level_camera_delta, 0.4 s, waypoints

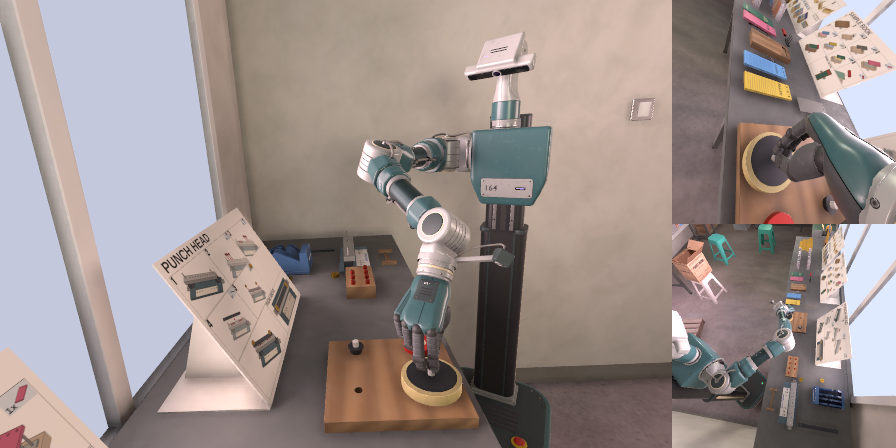R 136 369 491, 0 100 1, -55 0 -83, 0, tips 16 42 123, 23 51 125, 6 51 123, -10 43 56, -22 42 51. Base. Camera 432, -1 25 97, 100 6 0

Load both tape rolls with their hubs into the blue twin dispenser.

R501512501500500500500t500503499i500498499m500500500r500500501l500500500 B500500500
